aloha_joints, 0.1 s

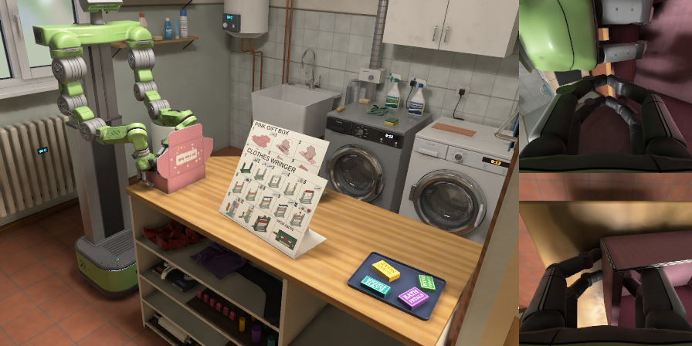R joints -5 -7 49 65 54 -126 -39, 520 -114 870, 7 18 -98, -2 98 17, 4, tips 18 -10 141, 18 10 142, -18 10 142, -18 -9 141. L joints -14 8 48 46 72 -100 -47, 586 -99 959, 11 -70 -71, 11 72 -69, 0, tips 18 7 144, 18 -4 144, -18 -5 145, -18 6 145. Torso joints 748. Base. Camera 1943 -1141 1739, -56 71 -43, 78 63 4
[-0.250, 0.147, 0.841, 0.804, 1.248, -1.742, -0.814, 0.00, 0.018, 0.007, 0.144, 0.018, -0.004, 0.144, -0.018, -0.005, 0.145, -0.018, 0.006, 0.145, -0.094, -0.124, 0.853, 1.127, 0.946, -2.196, -0.677, 0.03, 0.018, -0.010, 0.141, 0.018, 0.010, 0.142, -0.018, 0.010, 0.142, -0.018, -0.009, 0.141, 0.748, 0.000, 0.000, 0.000]

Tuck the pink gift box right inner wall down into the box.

[-0.272, 0.162, 0.823, 0.796, 1.238, -1.706, -0.822, 0.00, 0.018, -0.007, 0.136, 0.018, 0.017, 0.131, -0.018, 0.017, 0.131, -0.018, -0.016, 0.131, -0.094, -0.120, 0.848, 1.123, 0.947, -2.190, -0.681, 0.00, 0.018, 0.005, 0.133, 0.018, -0.014, 0.129, -0.018, -0.017, 0.127, -0.018, 0.018, 0.125, 0.748, 0.000, 0.000, 0.000]
